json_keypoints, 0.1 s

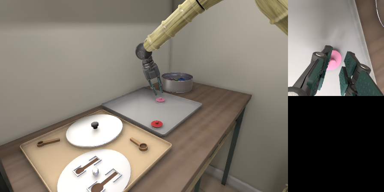R 793 -287 68, -28 -20 -94, -83 -44 34, 25. Base. Camera 547 555 408, 34 -85 -40, -93 -36 -1
{"arm": {"points": [826.9, -263.7, 180.8, 812.3, -277.3, 60.3, 774.6, -297.0, 75.6]}, "base": [0.0, 0.0, 0.000]}

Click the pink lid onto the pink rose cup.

{"arm": {"points": [800.8, -271.0, 183.3, 800.9, -274.5, 61.2, 760.5, -292.7, 70.1]}}
